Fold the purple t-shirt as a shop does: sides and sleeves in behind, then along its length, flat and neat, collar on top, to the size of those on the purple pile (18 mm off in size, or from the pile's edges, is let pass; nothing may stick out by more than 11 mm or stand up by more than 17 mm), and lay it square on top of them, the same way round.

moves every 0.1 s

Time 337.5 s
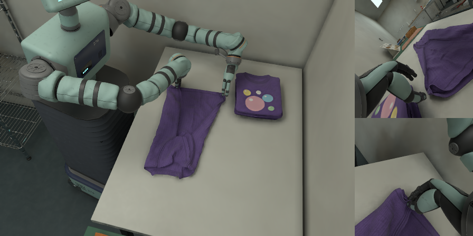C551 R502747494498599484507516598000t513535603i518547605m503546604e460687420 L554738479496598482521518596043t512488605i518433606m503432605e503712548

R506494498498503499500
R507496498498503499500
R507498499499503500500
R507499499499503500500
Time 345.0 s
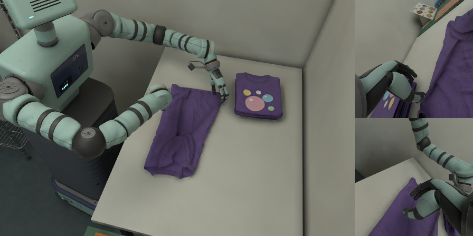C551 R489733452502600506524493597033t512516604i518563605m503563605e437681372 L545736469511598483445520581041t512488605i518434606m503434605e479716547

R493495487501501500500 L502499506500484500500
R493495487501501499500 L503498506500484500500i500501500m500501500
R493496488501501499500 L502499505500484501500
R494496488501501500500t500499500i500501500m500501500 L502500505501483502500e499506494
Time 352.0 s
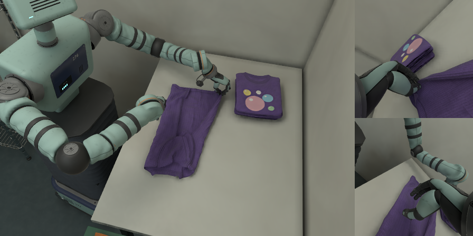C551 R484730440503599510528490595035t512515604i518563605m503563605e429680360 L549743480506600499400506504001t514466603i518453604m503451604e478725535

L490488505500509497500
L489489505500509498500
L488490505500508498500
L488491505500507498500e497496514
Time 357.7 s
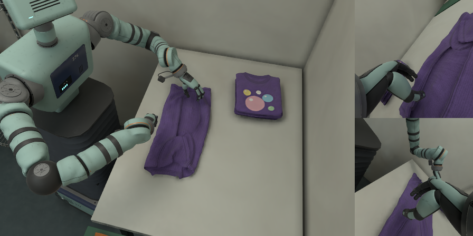C551 R476729418504599515528485595035t512515604i518563605m503564605e413681345 L518738467515599492413517547036t513485604i518437605m503436605e470726549

R497498493 L498498475499504497500t500502500i500498500m500499500
R496498494 L498499476499504497500
R496498494 L498499478498503497500m500499500
R496499494 L498499481498503497500m500499500
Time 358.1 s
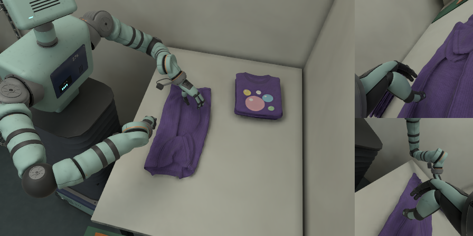C551 R475729416505599515528484595035t512515604i518563605m503563605e411682344 L518738458518598489416521550038t513486604i518435605m503435605e473729541

R497499495 L499499483498503497500t500501500i500499500
R497498495 L499499486498502497500
R497498495501500500500 L499500488498502497500m500499500
R497498495 L500502489498501497500
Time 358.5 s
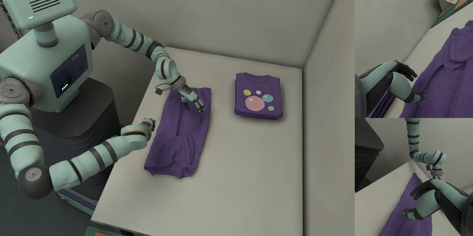C551 R474729413505599516528483595035t512515604i518563605m503564605e409682343 L518739450522596486419526553040t513487604i518434605m503434605e473730536

R498498496 L500503490498501497500t500501500
R498499497 L499504491498501497500
R498499497 L499505492497501497500i500499500
R498498497 L500505494498501497500
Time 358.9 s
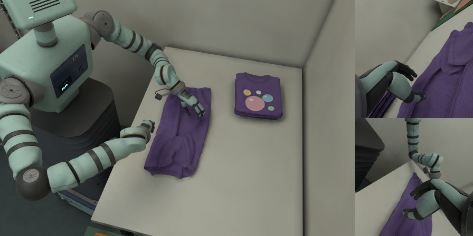C551 R474729412505599516528483595035t512515604i518563605m503563605e407682342 L519741446526595483421531553041t512487604i518434605m503434605e472732534

R498498498 L500505495498501497500
R498498499
L499500499
hold
hold
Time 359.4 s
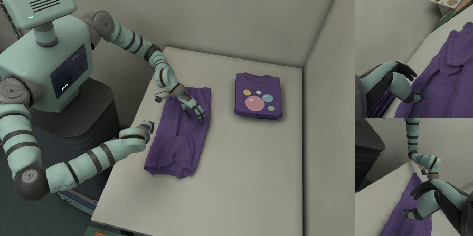C551 R474728411505599516528483595035t512515604i518563605m503564605e407682342 L519743445528594481422534553041t512488604i518433605m503434605e471733534

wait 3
L500499501
hold
L499498501
hold
hold
L500500500i500501500
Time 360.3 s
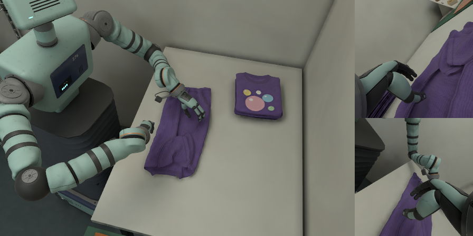C551 R474728411505599516528483595035t512515604i518563605m503564605e407682342 L519743445528594481422534553041t512488604i518433605m503434605e471733534

L501502499t500499500
L501504499
L502504498
L502504498501500501500m500501500
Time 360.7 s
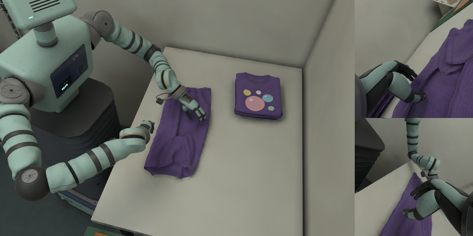C551 R474728411505599516528483595035t512515604i518563605m503564605e407682342 L520745444528594481422534553040t513487604i518434605m503434605e471733534

L502504498m501500500
L502504498m500501500
L502504498
L502503499500499500500
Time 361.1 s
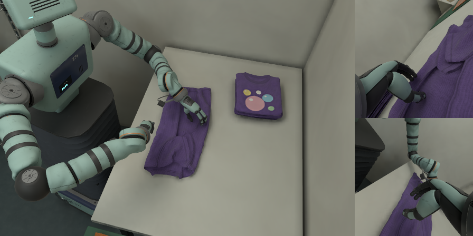C551 R474728411505599516528483595035t512515604i518563605m503564605e407682342 L521747443527595482422533553040t513487604i518434605m503434605e471734533

L501502499t500497500i500503500m500503500
L501501499i499502500m500501500
L501500499t501493500i499504500m500502500
Lt500497500i500504500m500503500
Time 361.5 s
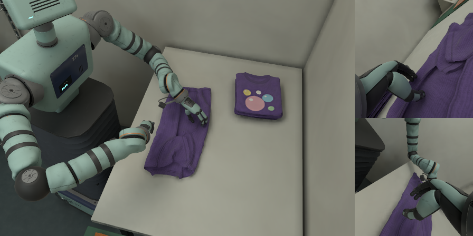C551 R474728411505599516528483595035t512515604i518563605m503564605e407682342 L522748443527595482421532552033t513482604i517438605m503437605e471734532

L500500500t500498500i500502500m500502500
L500500500t500493499i500505499m500504499
L500499499t501487497i500508498m500505499
L500499499499500499500i500508498
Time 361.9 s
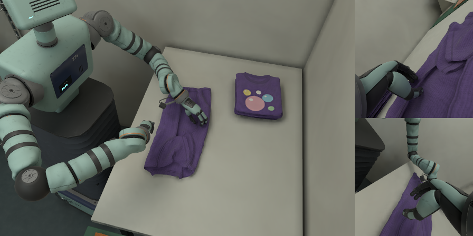C551 R474728411505599516528483595035t512515604i518563605m503564605e407682342 L523749442527595482421533552018t513474603i518445604m503442604e471734531

L500499500t501491498i500506499m500504499
Lt500495499i500504500m500504500
Lt499507503i500496502m500500501
L499499501499500499500t499505503i500499502m500502501
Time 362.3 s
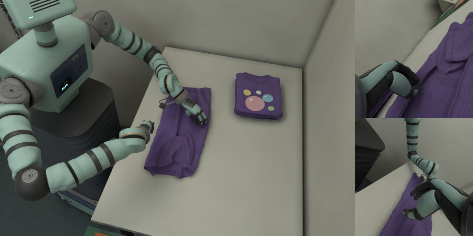C551 R474728411505599516528483595035t512515604i518563605m503564605e407682342 L523749442528594481422534552013t513471603i518446604m503445605e471734532

Lt499503502i500501501m500503501
L499498500499500498500t499498501m500504501
L499498500t500496500i500505500m500505500
L498499501499500499500t500496500m500505500
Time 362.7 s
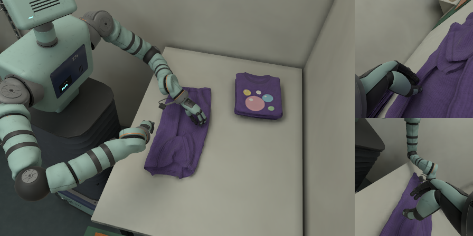C551 R474728411505599516528483595035t512515604i518563605m503564605e407682342 L523749442530593480422536552008t513471604i518450605m503449605e470735532

L498499501499500499500i500504500m500505500
Lt500495499i500502499m500502499
Lt500499500i500502500m500502500
Lt500497499i500502499m500502499
Lt501493497i500505498m500503499
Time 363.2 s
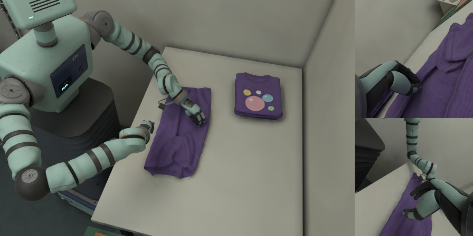C551 R474728411505599516528483595035t512515604i518563605m503564605e407682342 L523749442531593479423537551002t513467604i518453605m503453605e470735533

Lt501488495i500508497m500504498
hold
hold
hold
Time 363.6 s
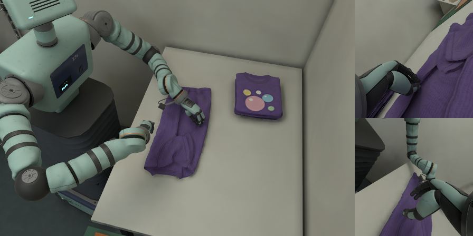C551 R474728411505599516528483595035t512515604i518563605m503564605e407682342 L523749442531593479423537551000t513465603i518454605m503456604e470735533

L497496501
L494494502
L493494502
L492494502
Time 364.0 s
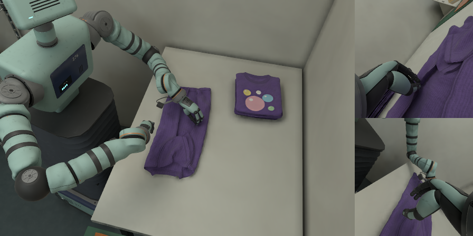C551 R474728411505599516528483595035t512515604i518563605m503564605e407682342 L521747443531593479423537551000t513465603i518454605m503456604e469735533

L492495502
L493497502501499501500
L493498502502498502500
L493499502502497502500
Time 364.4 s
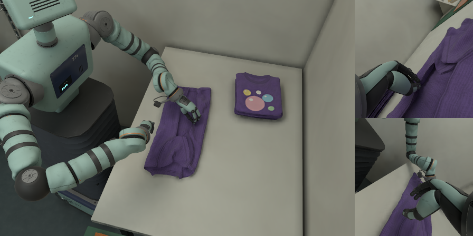C551 R474728411505599516528483595035t512515604i518563605m503564605e407682342 L518747443529594482421535550000t513465603i518454605m503456604e468736532

L494500502501497502500
L495501501501498502500
L496501501
L497501501501499501500
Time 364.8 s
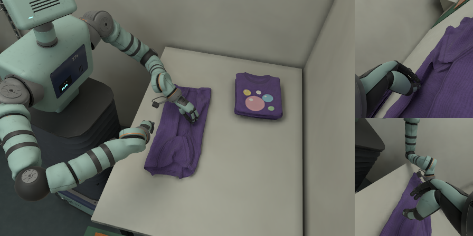C551 R474728411505599516528483595035t512515604i518563605m503564605e407682342 L516748444527595484419532549000t513465603i518454605m503456604e467738531

L498501501
hold
hold
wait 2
R499499499501500500500 L499497500t501492498i499506498
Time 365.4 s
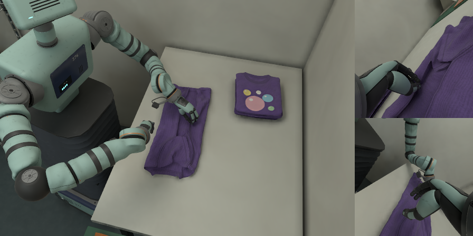C551 R474728411505599516528483594035t512515604i518563605m503564605e407682342 L516748444527595484418531548000t513465603i518454605m503456604e467738531

R498499497 Lt500498499i499502499m500498500
R497499496501500499500 L498497501500500501500t499505501i499497500m500495501
R497500496501501499500 L498497501t499507501i500496500m500494501
R498500496 L498497500t500510501i500493500m500493501
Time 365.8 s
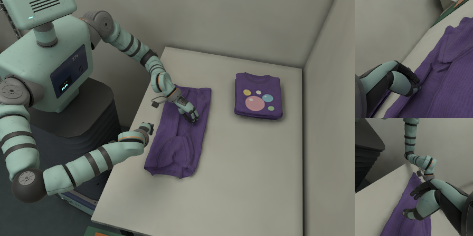C551 R473729409506598518529481594035t512515604i518563605m503564605e405683341 L515748444526595484418531548006t512469604i518451605m503451605e467738531

R498499496501501500500 L498497500501499501500t500506501i500496501m500496501
R498499495 L497498501501499502500t500505501i500496501m500496501
R497500494501501499500 L497498502501500502500t500503500i500497500m500497500
R497500493502501499500 L496497502502500503500t500503500i500497500m500497500
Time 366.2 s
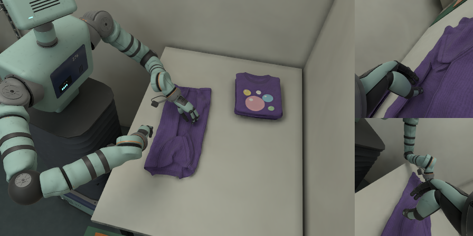C551 R472729407506598519530480593035t512515604i518563605m503564605e403683340 L515747444524596486417528548016t512475605i518447605m503446605e467738530

R497499493502501499500 L495497503503500504500t500501500i500499500m500499500
R497500492 L495497503503500505500t500502500i500498500m500497500
R497500492501501499500 L496496503503500505500t500502500i500498500
R497500493502501499500 L497495502502501504500t500503500i500497500m500497500
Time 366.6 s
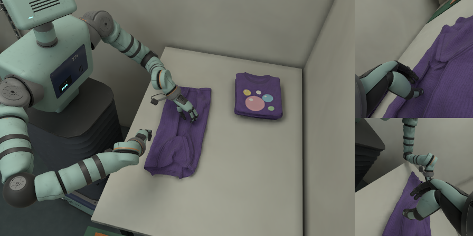C551 R472730403508597522531477592035t512515604i518563605m503564605e399684338 L513747446517598490415519550022t512478605i518444605m503443605e468738528

R497500493502501499500 L498494501502502503500
R497500491502501500500 L498490499502503502500t500502500i500498500
R496500491502502500500 L498487497501503502500t500502500i500498500m500498500
R496500492502502499500 L498486495501503502500
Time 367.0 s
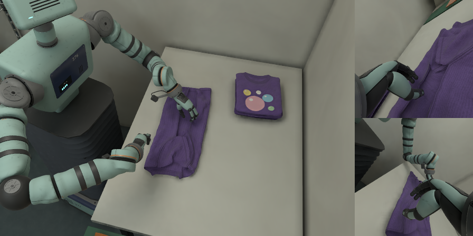C551 R470730399509596525533473591035t512515604i518563605m503564605e396685337 L512743445513599492417515554026t512480605i518441605m503441605e470736526

R497500491 L498487494501504501500
R497500491502501499500 L498489492500507500500i500499500
R496500492 L498492489500509500500t501501500m500499500
R497500492502501499500 L497494485500510500500
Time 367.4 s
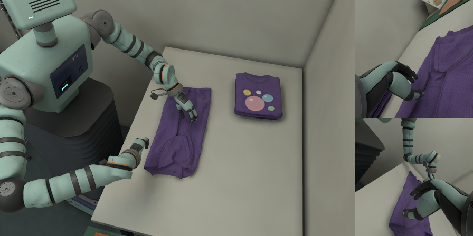C551 R469731395511596527533471590035t512515604i518563605m503564605e392686336 L511739440511599491423514563028t513481605i518440605m503440605e473734523

R497500491502502499500 L497495482500510500500t500502500i500499500
R497500491 L497495478499510500500
R497499492502501500500 L497495477499510500500m500499500
R497500492502501499500 L498496477500510500500
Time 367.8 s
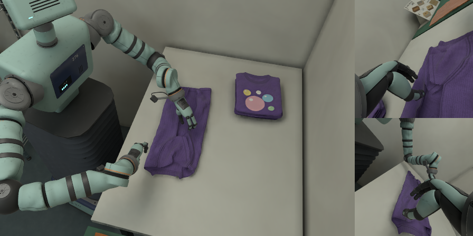C551 R469731391512595530535467588035t512515604i518563605m503564605e389687335 L510738430510599490434514574031t513482605i518439605m503439605e476731518

R497500493501501499500 L498497477500510500500t500501500i500499500
R497500493501501499500 L498497478500509500500
R497500493502501499500 L498498481499508500500
R497499494502501500500 L498498482499507500500
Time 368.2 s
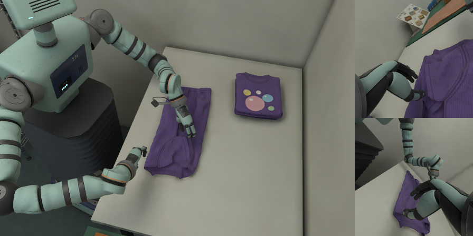C551 R468732387514594532536465586035t512515604i518563605m503564605e386688334 L510737420508599489444514582032t512483605i518438605m503439605e479728511

R497499495501501500500 L498498483500506500500m501499500
R497500495501501499500 L499498483500505500500
R498499495501501499500 L499498483499505500500t500501500i500499500m500499500
R498499496501501500500 L499498485499505500500
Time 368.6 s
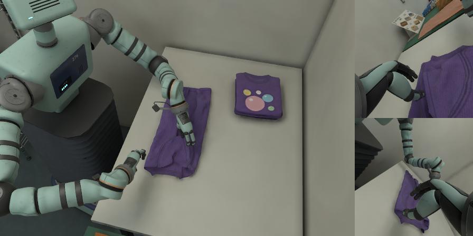C551 R467732384515593534537463585035t512515604i518563605m503564605e384689334 L510737412507599488451514586033t512483604i518438605m504438606e480726505

R498499497 L499498485500505500500
R498499498 L499499486500505500500
R499499498501501499500 L499498487499504500500
L499498493
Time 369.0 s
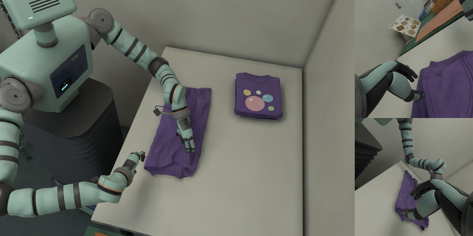C551 R466733383516593535538462584035t512515604i518563605m503564605e383689334 L510737406506599488456514589034t512484604i518437605m503437606e481724499

R499498501500500500500 L499498499500501499500
hold
hold
R500499501
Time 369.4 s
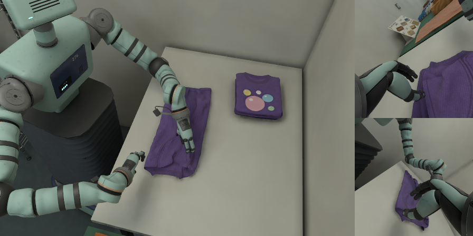C551 R466732383516592535538462584035t512515604i518563605m503564605e383689334 L509737406506599488457514589034t512484604i518437605m503437606e481723499

hold
L499498498501502500500
L499498493504504499500
L498499489506507499500
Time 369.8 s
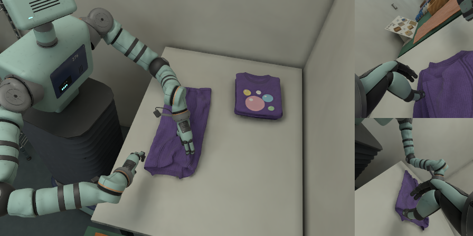C551 R466733383516592535538462584035t512515604i518563605m503564605e383689334 L509737404507599491461510592034t512484604i518437605m503437606e482722497

L498499487507508498500
L498499486507509498500
L498500486508510498500
L497501486509511497500t500501500i500499500m500499500
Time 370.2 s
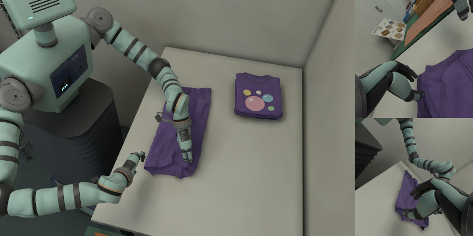C551 R466733383516592535538462584035t512515604i518563605m503564605e383689334 L509738397509600503475500597034t512484604i518437605m503437606e483716488

L498501487510511497500
L498502487510512497500t500502500m500499500
L497502488510512497500
L497503491510512497500i500499500m500499500
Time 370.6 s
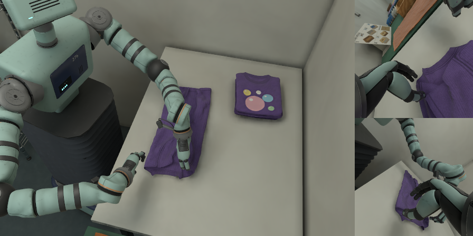C551 R466733383516592535538462584035t512515604i518563605m503564605e383689334 L508740392515598516493485599036t512485604i518436605m503436606e482708478

L498503493510513497500
L498503495510512497500
L498504497509510497500
L499504499507508498500
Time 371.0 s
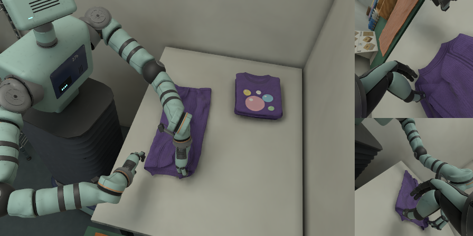C551 R466733383516592535538462584035t512515604i518563605m503564605e383689334 L508742389522594527509470595037t512486604i518436605m503436606e478701469

L499504501
L499505502
L499505502
L499505502
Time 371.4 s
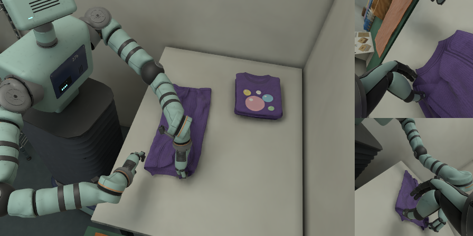C551 R466733383516592535538462584035t512515604i518563605m503564605e383689334 L508745389523593528510469594037t512486604i518436605m503436606e477701467

L499505502
L499503502t501497500i500502500m500502500
L499501503502500499500t501492499i499505499m500503499
L500499503503500499500t500499500i500502500m500501500
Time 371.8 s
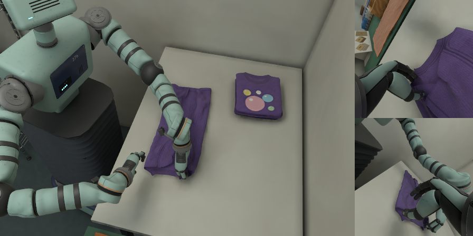C551 R466733383516592535538462584035t512515604i518563605m503564605e383689334 L508747390524592530510467594030t513481604i518439605m503438605e477702467

L500499503503500500500t500496500i500503500m500502500
L499499503503500500500t500500501i500501500m500502500
L499499502504500499500t500499500m500501500
L499499502504501499500t500495499i500504499m500503499
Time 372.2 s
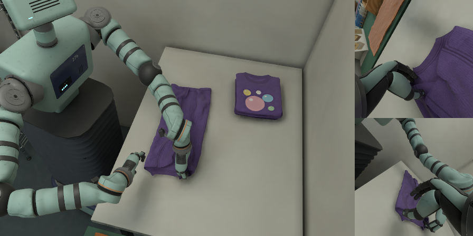C551 R466733383516592535538462584035t512515604i518563605m503564605e383689334 L509747390524590535510462592028t513481605i518440605m503439605e475699464

L499499503503501500500t500496500i500504500m500505500
L499498503503500500500t500496500
L499498503503500499500t500497500i500503500m500504500
L499498503502500499500t500496500i500504500m500505500
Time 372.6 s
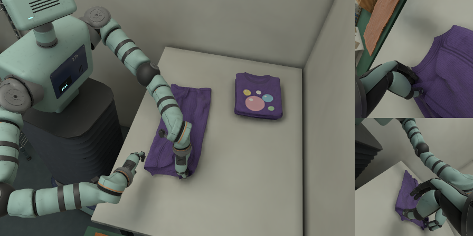C551 R466733383516592535538462584035t512515604i518563605m503564605e383689334 L509747390525589539510458590020t513476604i518444605m503444605e473697461

Lm500505500
L498498503501499500500t500496500i500503500m500505500
Lt500496500i500504500m500504500
Lt500496500m500505500
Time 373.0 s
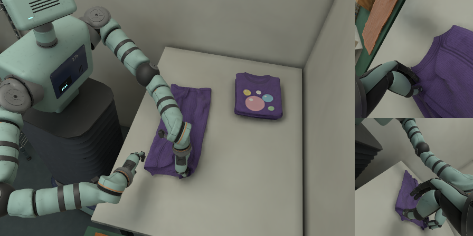C551 R466733383516592535538462584035t512515604i518563605m503564605e383689334 L508747391525588540509456589009t513471604i518449605m503450605e473697461

Lt500496500i500504500
L499498503500499500500t500496500i500504500m500505500
Lt499496500i500504500m500505500
L499499502500500500500t499496500i500504500m500505500
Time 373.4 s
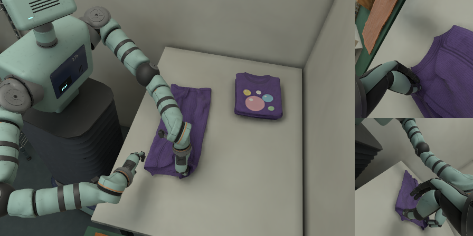C551 R466733383516592535538462584035t512515604i518563605m503564605e383689334 L509747391524588541509456589000t513467605i518454605m503456605e473697461

Lt500496500i500504500m500505500
Lt500495500i500504500m500506500
Lt500494499i500505499
Lt500493499i500505499
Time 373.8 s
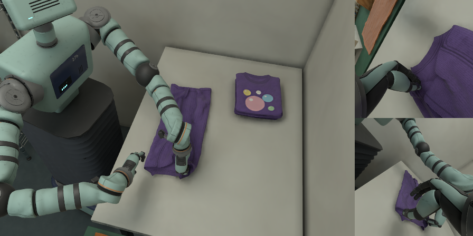C551 R466733383516592535538462584035t512515604i518563605m503564605e383689334 L508748391524588541509456589000t513466606i518457605m503459607e473697460

Li500505499
Lt500495499i500502500m501504498
Lt500489497i499505498m501506497
Lt501483495i498508497m501508496
Lt501480493i498510496m501509495
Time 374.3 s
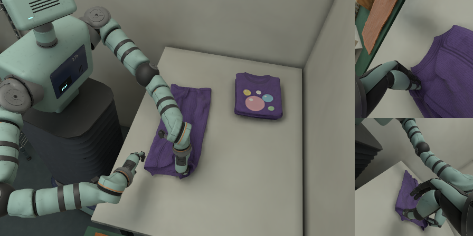C551 R466733383516592535538462584035t512515604i518563605m503564605e383689334 L509748391524588541509456589000t513465606i518459605m502458607e473697460

Li499510496
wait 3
Li498510496
hold
hold
Lt502482493
L499497503
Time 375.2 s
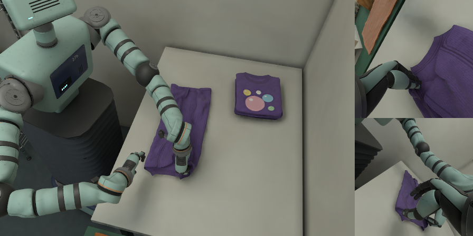C551 R466733383516592535538462584035t512515604i518563605m503564605e383689334 L509748391524588541509456589000t512463605i519460605m501459607e473697460

L498497504
L498498504
hold
hold
